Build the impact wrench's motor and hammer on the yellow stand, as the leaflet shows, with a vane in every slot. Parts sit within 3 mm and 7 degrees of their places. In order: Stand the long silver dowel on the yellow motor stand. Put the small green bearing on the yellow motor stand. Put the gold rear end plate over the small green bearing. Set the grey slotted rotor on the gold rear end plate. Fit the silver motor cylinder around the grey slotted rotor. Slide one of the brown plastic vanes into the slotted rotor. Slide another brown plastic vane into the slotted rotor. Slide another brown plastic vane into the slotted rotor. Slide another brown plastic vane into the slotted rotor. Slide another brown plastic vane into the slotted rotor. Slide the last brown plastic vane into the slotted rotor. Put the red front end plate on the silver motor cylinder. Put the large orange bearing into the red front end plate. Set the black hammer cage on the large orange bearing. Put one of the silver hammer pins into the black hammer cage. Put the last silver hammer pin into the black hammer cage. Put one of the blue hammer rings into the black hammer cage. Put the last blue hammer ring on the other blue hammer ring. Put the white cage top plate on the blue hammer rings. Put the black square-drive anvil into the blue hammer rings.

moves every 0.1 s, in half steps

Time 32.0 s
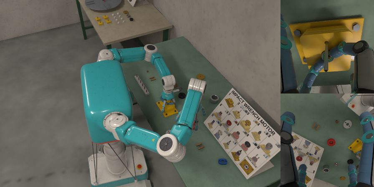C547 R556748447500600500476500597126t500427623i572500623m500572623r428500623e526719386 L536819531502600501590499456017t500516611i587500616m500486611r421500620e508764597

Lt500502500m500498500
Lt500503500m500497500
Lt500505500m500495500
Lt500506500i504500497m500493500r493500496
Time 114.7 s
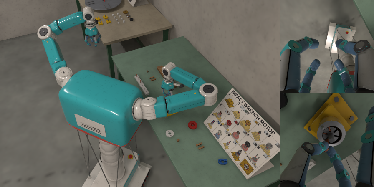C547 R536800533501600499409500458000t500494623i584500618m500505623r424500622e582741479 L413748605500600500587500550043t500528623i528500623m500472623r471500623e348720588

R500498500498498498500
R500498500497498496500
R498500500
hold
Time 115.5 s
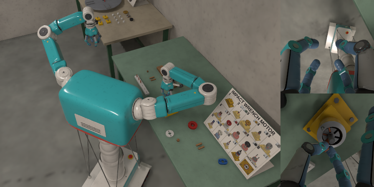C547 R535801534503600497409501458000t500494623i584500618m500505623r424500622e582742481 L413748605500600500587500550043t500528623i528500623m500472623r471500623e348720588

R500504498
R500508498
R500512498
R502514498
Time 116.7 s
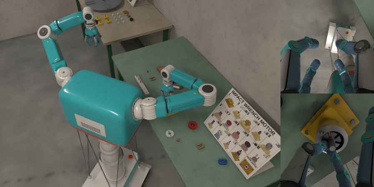C547 R536805533503600496409501458000t500493624i584500618m500506624r424500622e582744481 L413748605500600500587500550043t500528623i528500623m500472623r471500623e348720588

Rt500497500m500503500
Rt500496499m500504499
Rt500495499i503500498m500505499r494500497
Rt500497500i507500494r488500493
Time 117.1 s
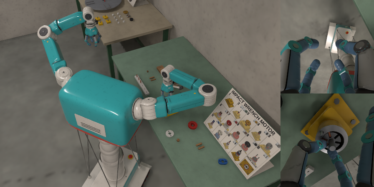C547 R536805533503600496409501458006t500490623i585500618m500509623r424500622e582744481 L413748605500600500587500550043t500528623i528500623m500472623r471500623e348720588

Rm500503500
Ri505500496r489500493
Rr490500493
R498488498i510500492r491500494
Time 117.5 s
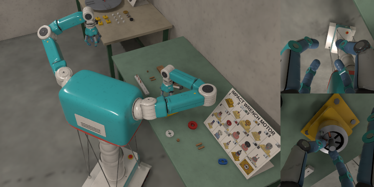C547 R536805533503600496409501458011t500488623i588500615m500512623r409500613e582744481 L413748605500600500587500550043t500528623i528500623m500472623r471500623e348720588

R498476498r494500495
R496460503i507500494e498478500
R493444507r498500498e495470507
R483446519r497500497e492476524
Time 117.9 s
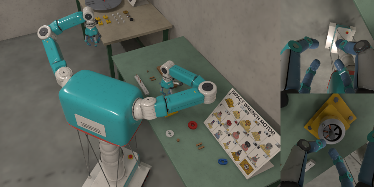C547 R534796535503600497409501458011t500488623i595500610m500512623r406500611e582740482 L413748605500600500587500550043t500528623i528500623m500472623r471500623e348720588

R472466535i502500498
R458490552
R446506566
R438516578
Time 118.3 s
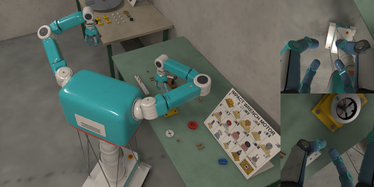C547 R525796547503600496409501458011t500488623i595500610m500512623r406500610e577741496 L413748605500600500587500550043t500528623i528500623m500472623r471500623e348720588

R430520589502502500500
R425522596
R425524596504500501500e429516593
R425524594505500503500
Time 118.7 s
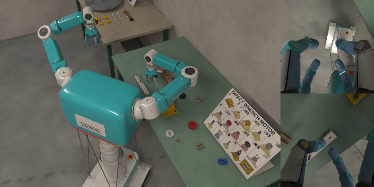C547 R509801567502600497409501458011t500488623i595500610m500512623r406500610e563745518 L413748605500600500587500550043t500528623i528500623m500472623r471500623e348720588

R427522592
R433522583504502501500
R444522573504502501500
R457528554505500503500
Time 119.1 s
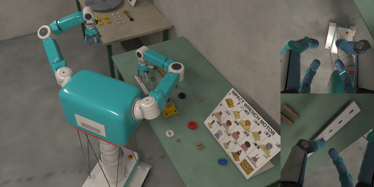C547 R495807585501600499409500459011t500488623i595500610m500512623r406500610e546750532 L413748605500600500587500550043t500528623i528500623m500472623r471500623e348720588

R470540538
R481542521
R491530508
R498516500
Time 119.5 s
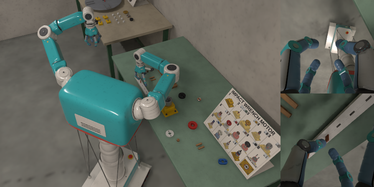C547 R491815589500600500409500459011t500488623i595500610m500512623r406500610e540755535 L413748605500600500587500550043t500528623i528500623m500472623r471500623e348720588

hold
hold
R500496498
hold
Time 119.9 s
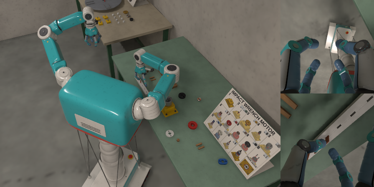C547 R491816589500600500409500459011t500488623i595500610m500512623r406500610e540756535 L413748605500600500587500550043t500528623i528500623m500472623r471500623e348720588

R500504498t500498500m500502500
R498516500
R498524500
R500522498
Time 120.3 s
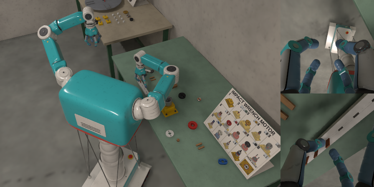C547 R491820589500600500409500459014t500486623i595500610m500514623r406500610e539758535 L413748605500600500587500550043t500528623i528500623m500472623r471500623e348720588

R499514496
hold
hold
hold
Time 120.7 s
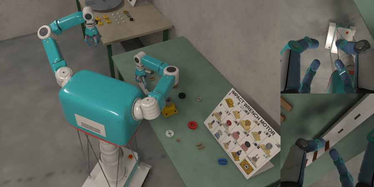C547 R491822589500600500409500459015t500486623i595500610m500514623r406500610e539759535 L413748605500600500587500550043t500528623i528500623m500472623r471500623e348720588

Rt500505500m500495500r498500498
hold
Rt500505500i502500498
Rt500505500m500495500
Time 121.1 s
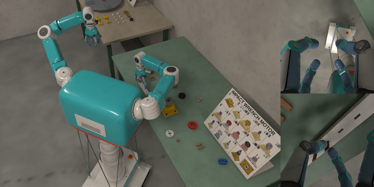C547 R491822589500600500409500459006t500491623i595500610m500510623r406500611e539759535 L413748605500600500587500550043t500528623i528500623m500472623r471500623e348720588

Rt500505500m500495500
Rt500505500m500495500
hold
Rt500504497i501500499m500494496r498500498
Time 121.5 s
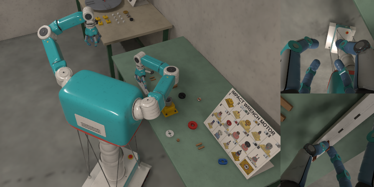C547 R491821589500600500409500459000t500495624i594500610m500508624r406500611e539759535 L413748605500600500587500550043t500528623i528500623m500472623r471500623e348720588

R500490498t500507495i499500501m500489493r501500500
R500480500t500509493i496500503m500486490r503500503e500482502
R500462498i494500504m500487492r505500504
R500448498t500509495i494500505m500487492r504500503
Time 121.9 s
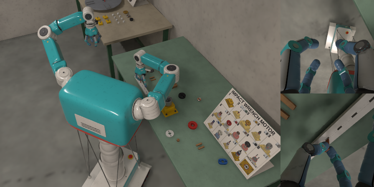C547 R491816589500600500409500459000t500495623i589500614m500506623r411500614e540756535 L413748605500600500587500550043t500528623i528500623m500472623r471500623e348720588

R504446489i494500504r504500503
R516456477i494500504
R529464458
R542468440i495500503r502500501
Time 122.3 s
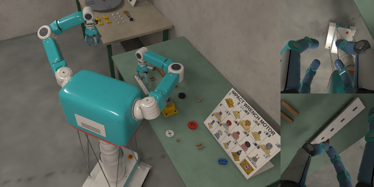C547 R496808582500600500409500459000t500495623i583500618m500506623r414500617e546751532 L413748605500600500587500550043t500528623i528500623m500472623r471500623e348720588

R554468426i495500503
R562466414
R567464407r503500502e582474421
R569462405r504500502e575470416
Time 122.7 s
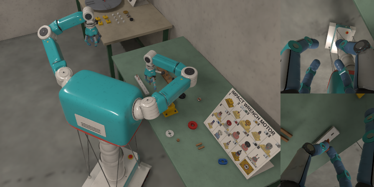C547 R510801564500600501409500459000t500495623i579500621m500506623r416500618e563747518 L413748605500600500587500550043t500528623i528500623m500472623r471500623e348720588

R567462407e564472412
R567464407
R567464407r503500501
R566464410r504500502
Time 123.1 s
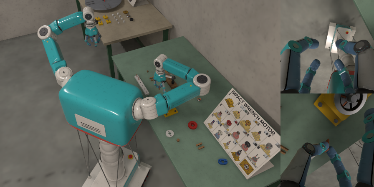C547 R525794545500600501409500459000t500495623i579500621m500506623r421500620e576741497 L413748605500600500587500550043t500528623i528500623m500472623r471500623e348720588

R557468419
R547472433
R541486444
R536502451
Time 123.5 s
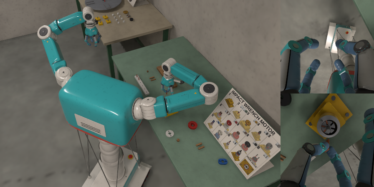C547 R535790532500600500409500459000t500495623i579500621m500506623r423500622e582737477 L413748605500600500587500550043t500528623i528500623m500472623r471500623e348720588

R526522463
R513538482
R505540493
R502530498
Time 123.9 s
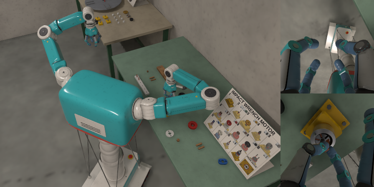C547 R539798527500600500409500459000t500495623i579500621m500506623r423500622e583739470 L413748605500600500587500550043t500528623i528500623m500472623r471500623e348720588

R500516498
hold
hold
hold
R500496500502500498500
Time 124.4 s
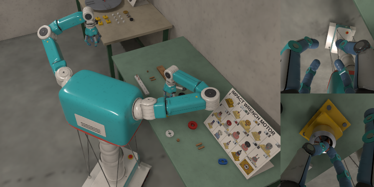C547 R539800527500600500409500459000t500495623i579500621m500506623r423500622e583740470 L413748605500600500587500550043t500528623i528500623m500472623r471500623e348720588

R500496500501498496500
R500498500
R498498502499496496500
R498500500
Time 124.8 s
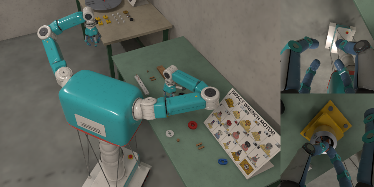C547 R539800528503600500410503457000t500495623i579500621m500506623r423500622e583740472 L413748605500600500587500550043t500528623i528500623m500472623r471500623e348720588

R498502498
hold
R498502498t500510494m500488493r501500500
R498502498
